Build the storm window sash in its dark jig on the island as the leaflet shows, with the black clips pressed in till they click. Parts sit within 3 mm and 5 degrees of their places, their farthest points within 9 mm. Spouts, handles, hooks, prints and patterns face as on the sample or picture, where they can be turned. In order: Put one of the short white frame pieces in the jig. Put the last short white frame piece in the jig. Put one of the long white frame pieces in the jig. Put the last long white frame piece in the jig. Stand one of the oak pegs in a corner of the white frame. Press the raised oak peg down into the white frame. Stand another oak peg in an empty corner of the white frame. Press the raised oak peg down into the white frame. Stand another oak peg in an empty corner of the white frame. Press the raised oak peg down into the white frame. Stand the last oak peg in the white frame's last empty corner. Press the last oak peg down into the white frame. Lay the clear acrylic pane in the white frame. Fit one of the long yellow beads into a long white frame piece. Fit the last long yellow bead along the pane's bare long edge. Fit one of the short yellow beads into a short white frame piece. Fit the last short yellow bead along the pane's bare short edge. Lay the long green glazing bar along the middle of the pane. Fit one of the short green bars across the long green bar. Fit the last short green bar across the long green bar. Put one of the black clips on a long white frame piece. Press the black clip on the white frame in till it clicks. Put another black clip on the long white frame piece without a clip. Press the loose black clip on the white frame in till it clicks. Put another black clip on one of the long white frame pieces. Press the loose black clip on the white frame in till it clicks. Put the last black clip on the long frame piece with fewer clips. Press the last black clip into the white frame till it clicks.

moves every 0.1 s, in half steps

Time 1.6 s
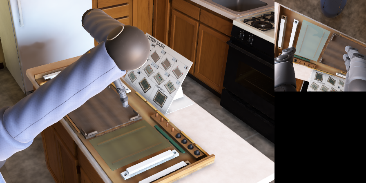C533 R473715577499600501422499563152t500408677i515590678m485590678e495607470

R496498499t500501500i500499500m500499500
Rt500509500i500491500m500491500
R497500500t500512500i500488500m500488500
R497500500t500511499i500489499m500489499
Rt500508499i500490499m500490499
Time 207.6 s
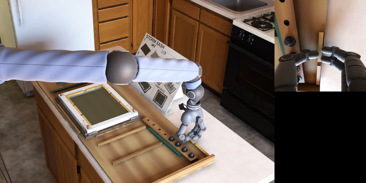C533 R566779583500600501585499553005t500485658i515512660m485512660e487649519

R494474501t500506497i500495498m500495498
R488452503500498500500
R475438507500492500500t500507496i500494498m500494498e498468496
R448444514500482500500e496462482
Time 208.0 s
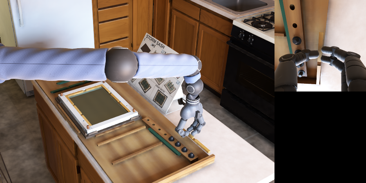C533 R564771584500600501583499556005t500485659i515512660m485512660e486643515

R422460522500474500500e494470474
R407480529500468500500
R402492532502466501500
R400498531500466503500
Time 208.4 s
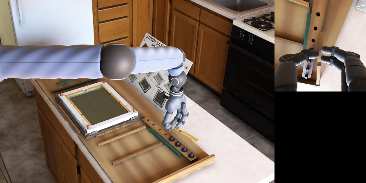C533 R545766589501600502568498573004t500485659i515512660m485512661e484637506

R399498533500464503500e497490490
R399498533502464501500e498490493
R398498532502466501500e498492496
R399498530502466501500
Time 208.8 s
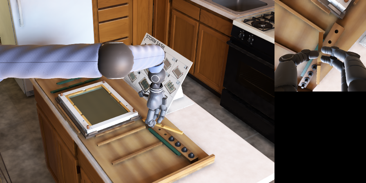C533 R523766596501600502546498589004t500485659i515512661m485512661e483633503

R400496531500464500500
R399498533499464502500
R399498533500466503500e503496520
R400498531502466501500e503494517
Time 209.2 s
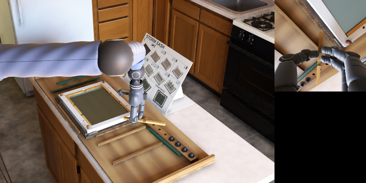C533 R501766603501600502520498598004t500485659i515512661m485512661e483632505

R399496530502466501500e503498520
R399498530502466501500e504500525
R400498531502464501500e504500535
R402498532502464501500e504500538
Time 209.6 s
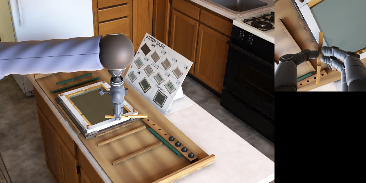C533 R479766610500600503493497600004t500485659i515512661m485512661e484630512

R402498532500466503500e505500541
R414500526500472500500
R430506521500478500500
R459514512500486503500
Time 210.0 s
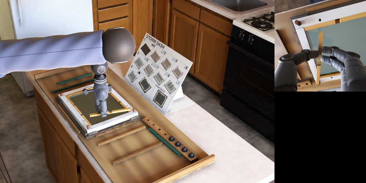C533 R460767616500600503471497596004t500485659i515512661m485512661e485630521

R484516505
R497510500
R498502499500500500500
hold
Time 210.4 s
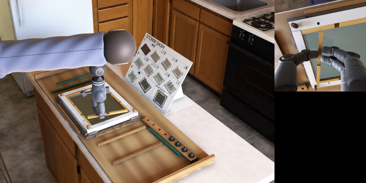C533 R458770616499600503469496595004t500485659i515512661m485512661e486632523

R496496502
hold
hold
hold
hold
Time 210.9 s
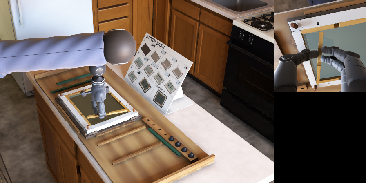C533 R458770616499600503469496595004t500485659i515512661m485512661e486632523

hold
R498504499501500498500
R498510499504498498500
R500510493503494500500
R504506488501490498500
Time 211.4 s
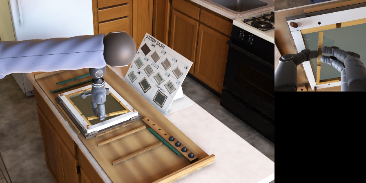C533 R459772615499600505467495594004t500485659i515512661m485512661e486634521

R507502483500484500500
R510500480500478500500e498512469
R512498477498478499500e500526460
R509498477498480499500
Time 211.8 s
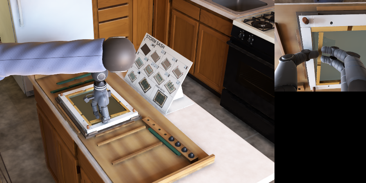C533 R461773612499600505455495589004t500485659i515512661m485512661e485636515

R509498482500486500500
R504500488500492500500i500494496m500494496
R502500494
R498500499
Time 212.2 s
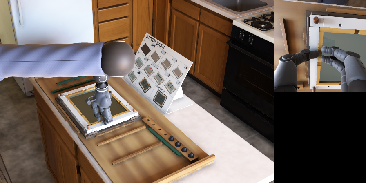C533 R463772608499600505447495585005t500485659i515512660m485512660e485637511

hold
hold
Rt500504498i500497498m500496498
Rt500499500i500499500m500499500
Rt500498500i500501500m500501500
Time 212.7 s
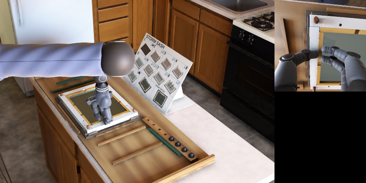C533 R463772608499600504447496585005t500485658i515513660m485513660e485637511

Rt500497500i500503500m500503500
Rt500495501i500505500m500505500
Rt500494501i500505500m500505500
Rt500494501
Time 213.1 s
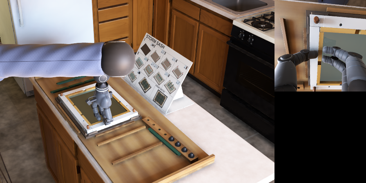C533 R463773608499600504447496585012t500482658i515517660m485517661e485637511

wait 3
Rt500498502
hold
hold
R497488500
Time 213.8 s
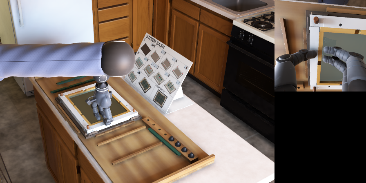C533 R463773608499600504447496585017t500479658i515518660m485518661e485637511

R496476502
R489458519t500501500
R479450539i500501500m500501500
R464464566498498499500e505480568
